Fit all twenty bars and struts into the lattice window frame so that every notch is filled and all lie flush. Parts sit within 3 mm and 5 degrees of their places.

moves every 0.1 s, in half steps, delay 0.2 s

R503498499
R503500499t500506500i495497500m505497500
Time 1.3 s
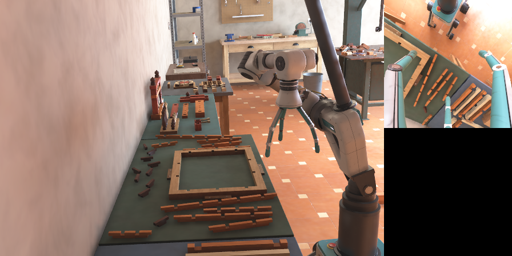C517 R576622572500600500507500400175t500404700i583548700m417548700e560564661

R503502499t500512500i490494500m510494500
Rt500512500i490494500m510494500
R501502498t500511500i491495500m509495500
Rt500511500i490495500m510495500
Rt500511500i490495500m510495500
Rt500511500i491495500m509495500
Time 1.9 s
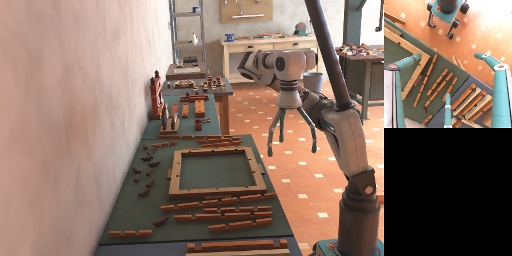C517 R576623572500600500507500400149t500420700i570540700m430540700e560564661

Rt500511500i491494500m509494500
Rt500511500i491494500m509494500
Rt500511500i490494500m510494500
R504498497t500511500i490495500m510494500
R505496496t500511500i490494500m510494500
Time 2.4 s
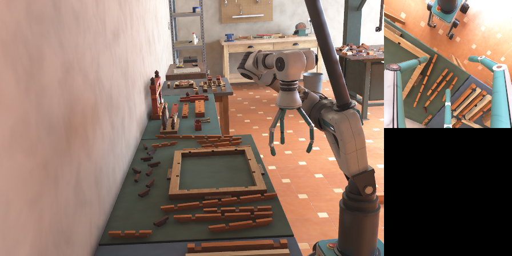C517 R576623572500600500507500400113t500438700i555532700m445532700e560564661

Rt500511500i490494500m510494500
Rt500512500i490494500m510494500
Rt500512500i490494500m510494500
Rt500512500i490494500m511494500
Rt500512500i489494500m511494500
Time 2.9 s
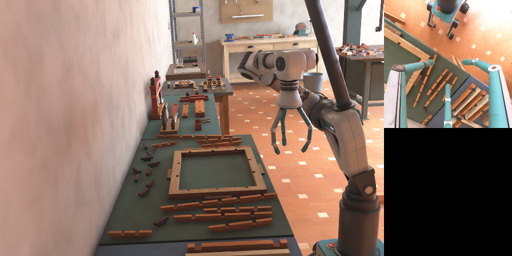C517 R576623572500600500507500400077t500456700i539523700m461522700e560564661

Rt500511500i489494500m511494500
Rt500506500i495497500m505497500
Rt500504500i495497500m505497500
Rt500505499i494497499m506497499 B501501500
Rt500501500i497498500m502499500 B505507498
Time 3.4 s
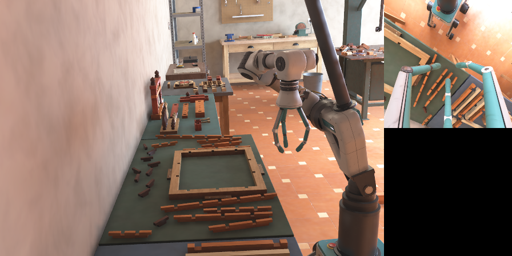C517 R576623572500600500507500400045t500472700i526515700m475515700e560564661

B512519495
B520531491
B527542488
B531549486
B534552485
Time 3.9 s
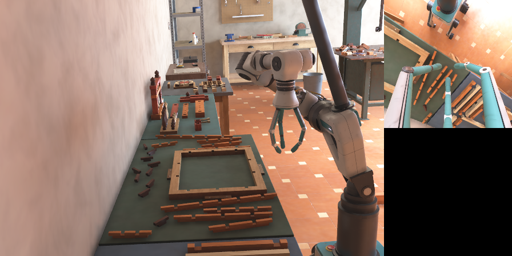C517 R570623565500600499506499400039t500474700i522513700m477513700e554564650

R503498499 B534550485
B532546486
B526539489
B520529492
B512518495
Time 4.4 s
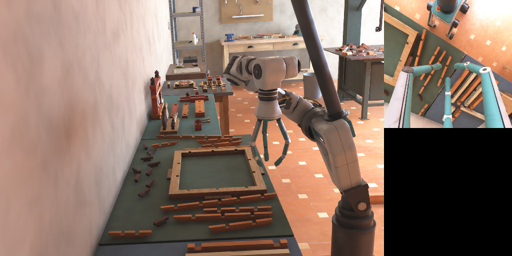C517 R552623543500600500501500400039t500474700i522513700m477513700e542564633

hold
hold
hold
hold
hold
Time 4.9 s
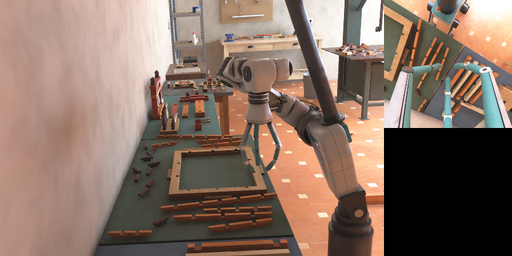C517 R546623537500600500499500400040t500474700i522513700m477513700e537564628

hold
hold
hold
hold
hold
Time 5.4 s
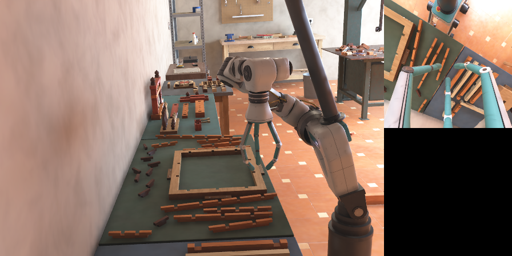C517 R546623537500600500499500400040t500474700i522513700m477513700e537564627

hold
R498500495499500502500
R492504489495498504500
R484506483494496508500
R476508477491494513500e498502504
R466510469487492516500e501498503
R461510462485490521500e499500506
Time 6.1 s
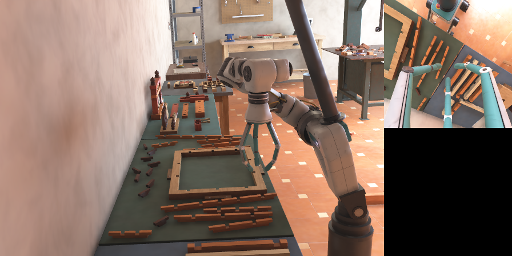C517 R544624535498600497500497400040t500474700i522513700m477513700e537565627

R453510456483488525500e499500506
R447510450480484530500e497502505
R443508444478478534500e498500508
R441504439476474537500e498500513
R442500434477468540500e498500513
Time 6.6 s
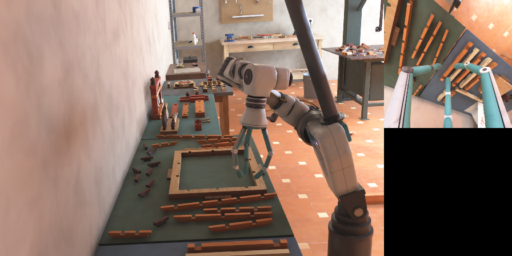C517 R535626527484598487508488401040t500474700i522513700m477513700e537564627

R448494431477462545500e498500513
R454492427478454547500e498500513
R467488425479448550500e498500513
R483488424482440554500e497500514
R502488425483434556500e498500513
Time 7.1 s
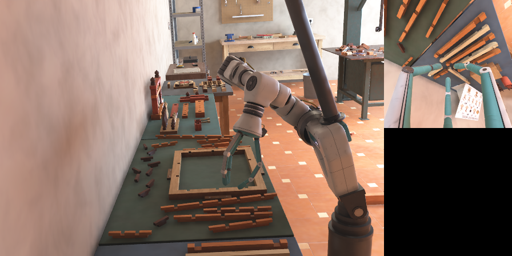C517 R520625511461584463540479411040t500474700i522513700m477513700e538563629

R525490430486426558500e496502516
R546490436490420560500e499498520
R560482448492414563500e501494530
R571462462493410571500e503490542
R574436482494408578500e506486559
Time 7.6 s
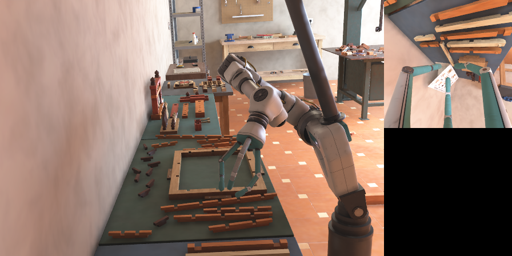C517 R522621494458562434583497445040t500474700i522513700m477513700e539561632

R574414504493406588500e512482578
R576402527495406598500e517480594
R581410553499408607500e525478600
R583432574504410612500e532478604
R583462592511410615500
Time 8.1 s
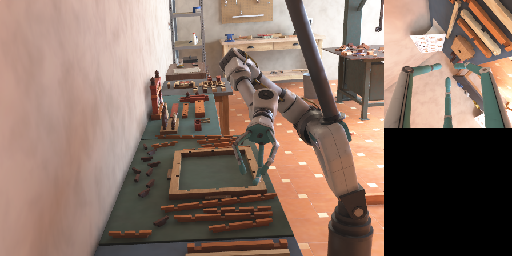C517 R537607490477541412589545498040t500474700i522513700m477513700e541557643

R576500611519412617500
R562534630527414619500
R543560645534418618500
R520580658540422615500
R493596672548426612500
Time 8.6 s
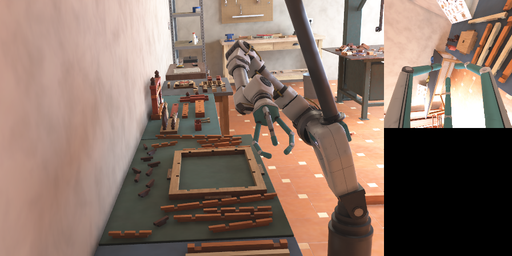C517 R555600510504541409513590541040t500474700i522513700m477513700e549553665

R467604683555430607500e553508594
R441606690562438599500e546516586
R422600687568450582500e529524571
R413584662568470555500e499530542
R416562616563496526500e460536504
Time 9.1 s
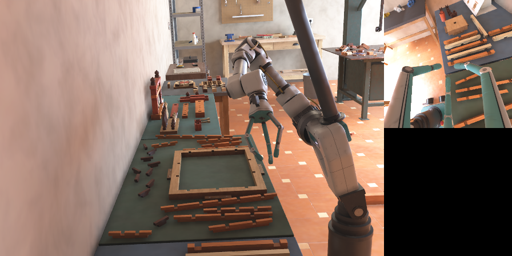C517 R553622548502572431427548548040t500474700i522513700m477513700e561553685

R428542566554520500500e425544471
R441526528540538487500e408552451
R451516509532546481500e405560445
R456510502527550482500e411564450
R461508502523550485500e418568449
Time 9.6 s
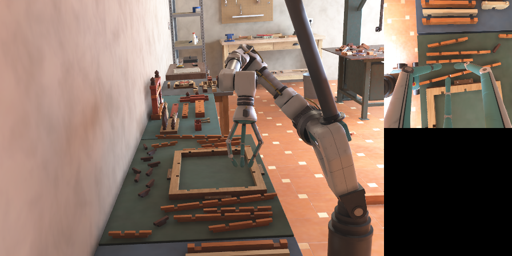C517 R535637575489594468420511560040t500474700i522513700m477513700e550563685

R462506503521548486500e427570458
R465504502518546487500e433572459
R469502504515544488500e443568462
R471502503514542489500e452564467
R475502505513540491500e458560467
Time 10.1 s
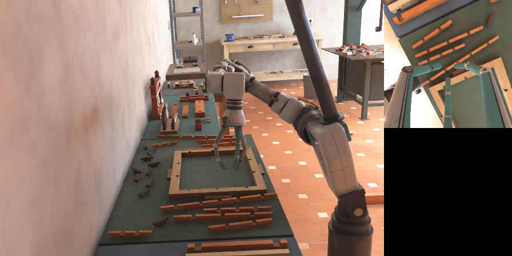C517 R526640577493599486447508584040t500474700i522513700m477513700e534577675

R479502505513538493500e462562474
R481502506510534494500e468556475
R484502505510528494500e474548480
R488502505508524493500e479542480
R491502504507520495500e484534487
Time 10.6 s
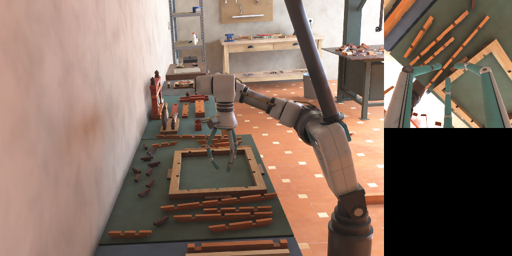C517 R522640579496600495470504595040t500474700i522513700m477513700e528586669

R495502502505516496500e487532491
R496500503
R500500500503506499500
R501498498
hold
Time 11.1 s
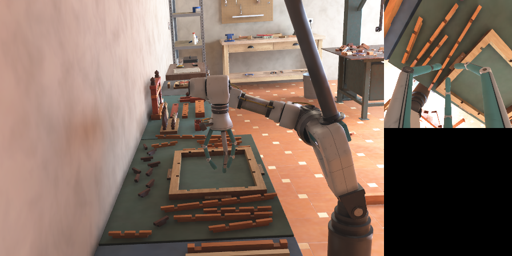C517 R519641580500600499484501599040t500474700i522513700m477513700e525593666

hold
hold
R503516499t500503500i497499500m503498500e502502510
R503538499t500504499i495497499m505497499e503502515
R503566499t500511497i486492496m514492496e500516518
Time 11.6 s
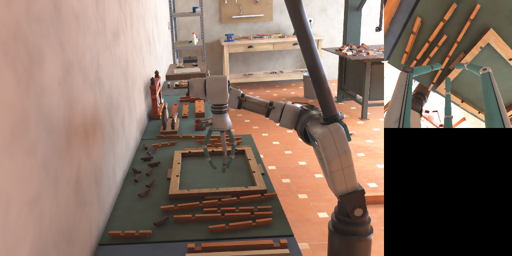C517 R519642580500600500485500599039t500474700i522513700m477513700e525592665

R501584498t500501500i499500500m501500500e495532518
R502594496i503502501
R501590498499500502500i507504502
R504574497
R503554499m499500500
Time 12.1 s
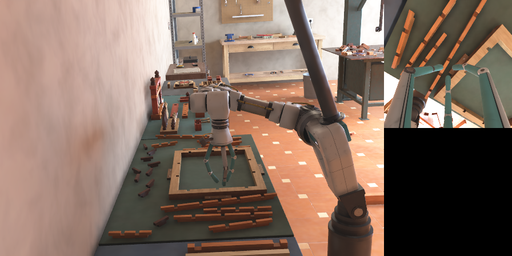C517 R519658580500600500485500599031t500478699i519511699m481511699e524598668

R503532499
hold
hold
hold
hold
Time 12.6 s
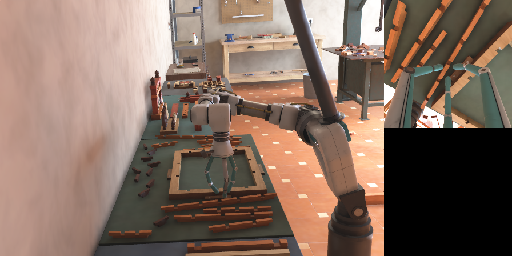C517 R519666581500600500485500599032t500477700i519511699m480511700e523602669

R501510498
R503522499
R503536499
R503540499
R503538499
R503530499
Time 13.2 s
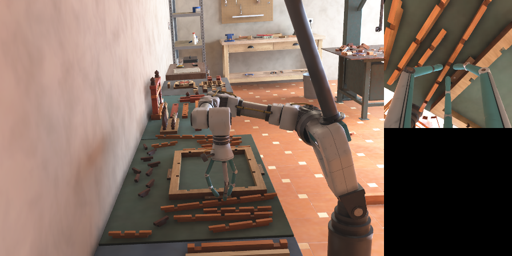C517 R520671581500600500485500599033t500477700i519511699m480511700e523605669

R501518498
hold
hold
hold
Rt500503500i498499500m502499500
